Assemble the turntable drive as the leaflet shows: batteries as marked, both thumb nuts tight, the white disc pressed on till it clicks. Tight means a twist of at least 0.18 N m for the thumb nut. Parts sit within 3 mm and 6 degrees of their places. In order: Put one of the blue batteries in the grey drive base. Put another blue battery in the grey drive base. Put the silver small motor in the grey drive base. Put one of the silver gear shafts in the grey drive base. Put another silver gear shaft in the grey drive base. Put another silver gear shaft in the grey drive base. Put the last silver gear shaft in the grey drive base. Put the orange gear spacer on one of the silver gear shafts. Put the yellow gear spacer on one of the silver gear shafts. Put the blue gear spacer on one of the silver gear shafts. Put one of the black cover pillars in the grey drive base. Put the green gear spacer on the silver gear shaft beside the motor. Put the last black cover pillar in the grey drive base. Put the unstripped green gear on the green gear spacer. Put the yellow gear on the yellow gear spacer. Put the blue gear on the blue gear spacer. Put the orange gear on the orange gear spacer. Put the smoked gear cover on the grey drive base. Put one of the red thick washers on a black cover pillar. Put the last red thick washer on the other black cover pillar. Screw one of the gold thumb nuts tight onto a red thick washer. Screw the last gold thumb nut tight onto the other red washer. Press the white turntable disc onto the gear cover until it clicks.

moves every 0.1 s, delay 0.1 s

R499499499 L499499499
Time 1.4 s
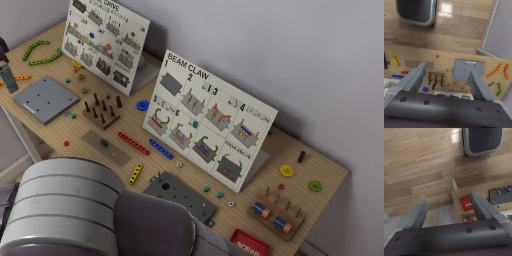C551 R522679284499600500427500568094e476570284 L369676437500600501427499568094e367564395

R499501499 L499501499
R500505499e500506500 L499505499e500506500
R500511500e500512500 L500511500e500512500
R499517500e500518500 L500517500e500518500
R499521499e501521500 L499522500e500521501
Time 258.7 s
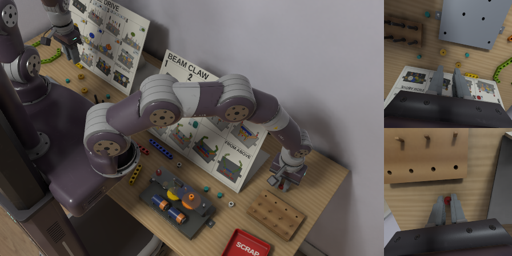C551 R573755399500600500416500554017e524647394 L393718509500600500422500563023e385601475

R499499500
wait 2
R499487500
R499473500
R499458500
R498450498499500501500
R497447491
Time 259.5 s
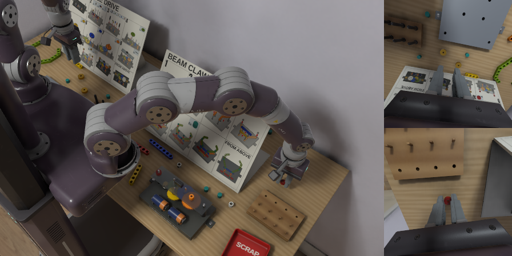C551 R573745399501600500416501554017e522640394 L393718509500600500422500563023e385601475

R496453481
R495471464
R493489450
R492499445500501500500
R492501448
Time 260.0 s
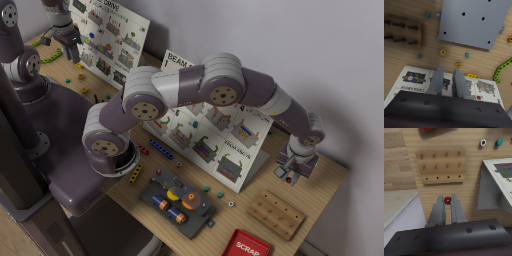C551 R571727385500600500416500554017e516627386 L393718509500600500422500563023e385601475

R493500458
R495500471
R497500484
hold
hold
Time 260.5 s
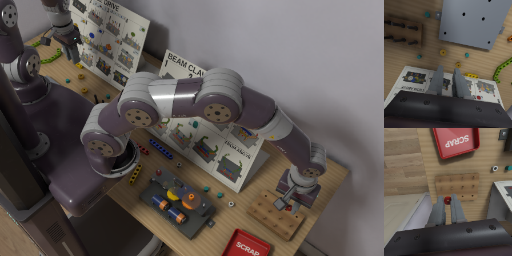C551 R568728366500600500417500555017e515627376 L393718509500600500422500563023e385601475

hold
B499503500
B496513500
B492527500
B488540501
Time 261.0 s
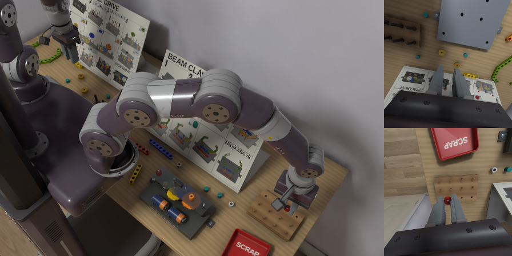C551 R566729367499600500417500555017e513627376 L391718510500600501422499563023e383601476

B484550501
B482556501
B481560500
B482558500
B484552501
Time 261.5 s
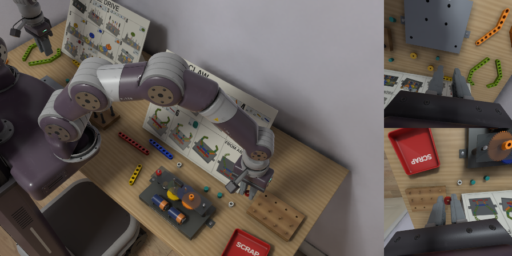C551 R538728379500600499416500555017e488627387 L362718521500600500422500563023e357601486

B487543501
B490532500
R501500499 B494517500
hold
hold
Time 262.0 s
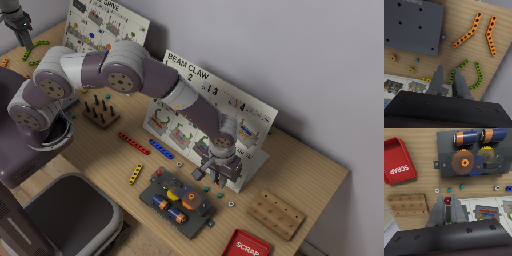C551 R520727386501600499416501555017e468627395 L345718528501600500422500563023e338601494

hold
hold
hold
hold
hold
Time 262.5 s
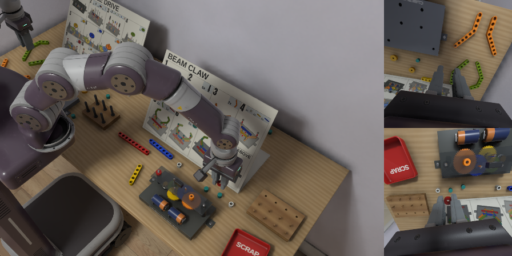C551 R521728386500600499416500555017e468627395 L346718527500600500422500563023e338601494

hold
R492499491
R484498481
R476498471
R472499468
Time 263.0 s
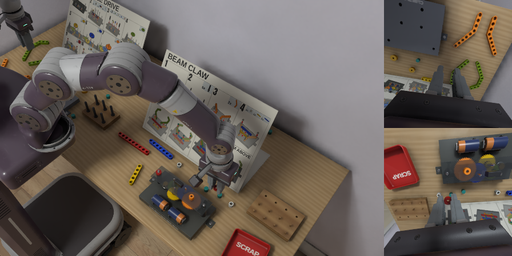C551 R518728380500600500416500555017e467625392 L346718527500600500422500563023e338601494

R478505475
R487510486
R495508494
hold
R499500500
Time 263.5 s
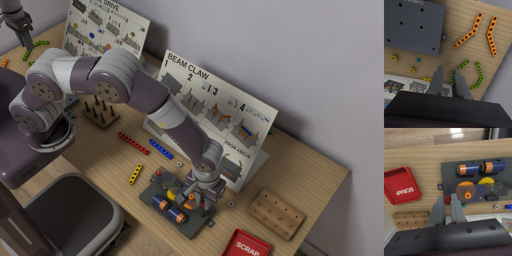C551 R510731371500600500416500555017e463624386 L346718527500600500422500563023e338601494

hold
hold
R499500502
R499502504
R499504503
R499505501
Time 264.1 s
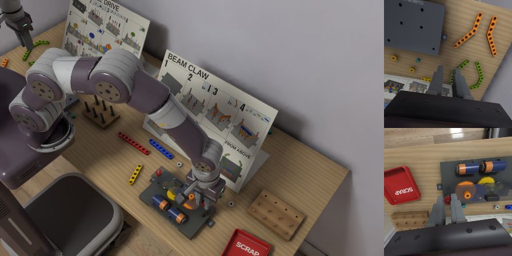C551 R510732372500600499416500555017e464624387 L346718527500600500422500563023e338601494

R499504500
R499505500
R499506501
R499505501
R499504501
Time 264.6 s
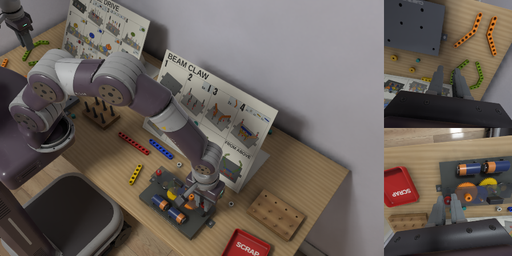C551 R510735372500600499416500555017e465626386 L346718527500600500422500563023e338601494

R499499500
R499499501
hold
hold
hold
hold
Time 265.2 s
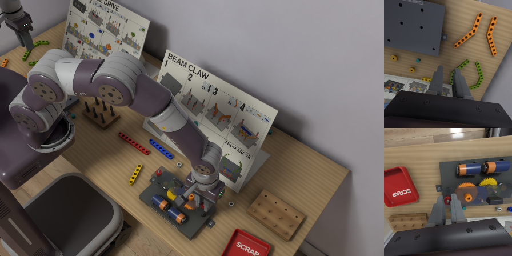C551 R510735372500600499416500555017e465626387 L346718527500600500422500563023e338601494

hold
R499499501500495500500
R499500502500490500500
R499500501500487500500
R498500501501487500500
R499500500501496500500
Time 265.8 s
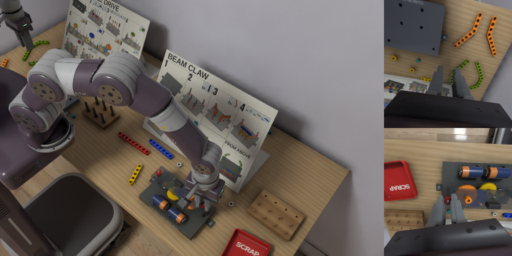C551 R510735372500600499409500542017e465626387 L346718527500600500422500563023e338601494

R499500500500507501500
R500500500500513501500
R501500501500514500500
R500500501500514499500
R500500502500513499500
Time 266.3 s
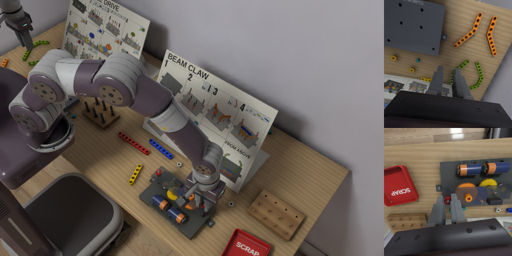C551 R510735372499600499417500555017e465627386 L346718527500600500422500563023e338601494

R500500502500508500500
R499500503
R498500502501496500500
R498500502501491500500
R499502501500492500500
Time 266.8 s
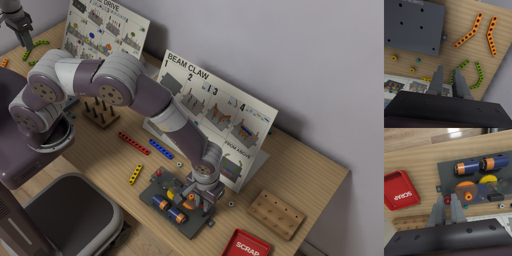C551 R510735372500600500420500559017e465626387 L346718527500600500422500563023e338601494

R499503501
R500505501
R500506501
R500500500
R500496501
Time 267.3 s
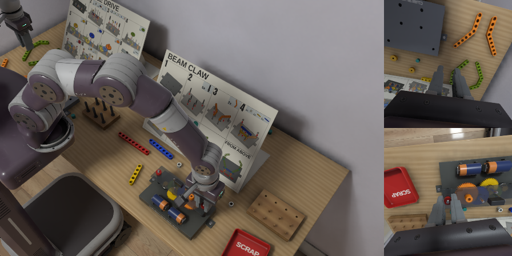C551 R510736372500600499417500555017e465627387 L346718527500600500422500563023e338601494

hold
hold
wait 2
R499499501500499500500
R498499501501494500500
R498500501501489500500
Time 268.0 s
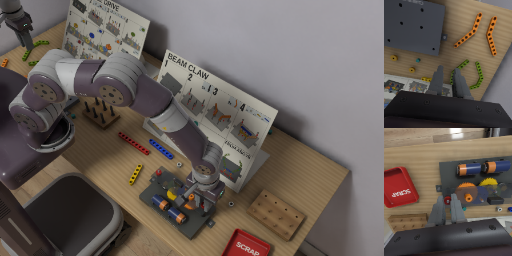C551 R510735372499600499416500555017e465627387 L346718527500600500422500563023e338601494

R498500500500486500500
R499499500500489500500
R500499500500498500500
R501499501500508500500
R501499502500513500500
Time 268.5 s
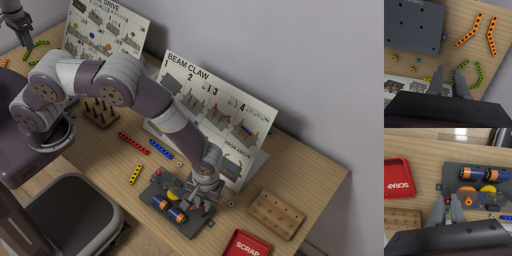C551 R510735372499600500409500541017e465627386 L346718527500600500422500563023e338601494

R501498503500514499500
R500498503500514499500
R499499503501512500500
R498499503501508500500
R497499502501502500500
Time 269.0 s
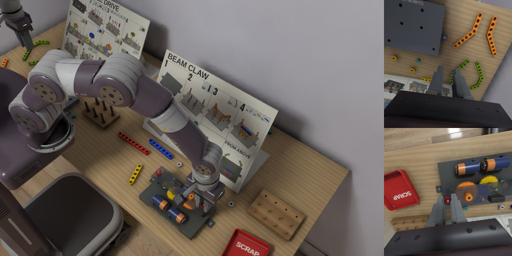C551 R510735372499600499421500561017e465627387 L346718527500600501422500563023e338601494

R497499501500494500500
R498499501500490500500
R499501501500493500500
R500503502501497500500
hold
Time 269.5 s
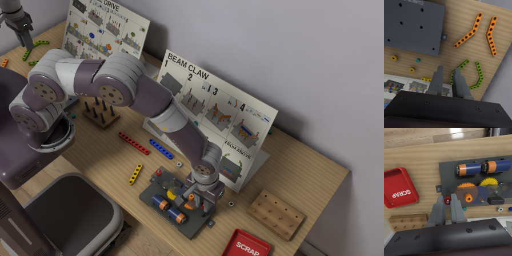C551 R510735372500600499417500556017e465627387 L346718527500600500422500563023e338601494

hold
hold
R499499501500500500500
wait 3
R499499500
hold
hold
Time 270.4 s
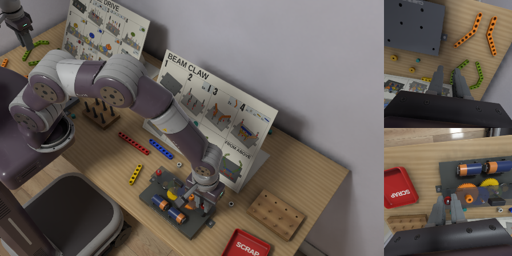C551 R510736372500600499417500555017e465627386 L346718527500600500422500563023e338601494

hold
R499499501500500500515 L498500501
R499499501500500500508 L491502506
R499497500 L482505512
R499487501 L474509518
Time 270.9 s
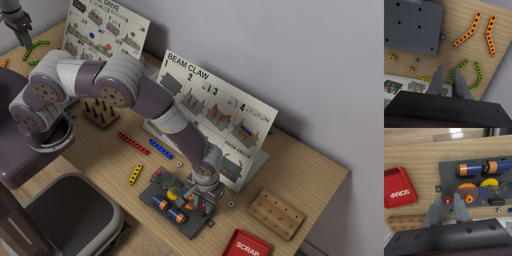C551 R510736372499600500416500555024e465627386 L344719529500600500422500563023e337601494

R497476504 L470510522
R491467512500499500500 L473509520
R482465521500498500515 L479506515
R474474531500498500500 L488503508
R468487539500497501500
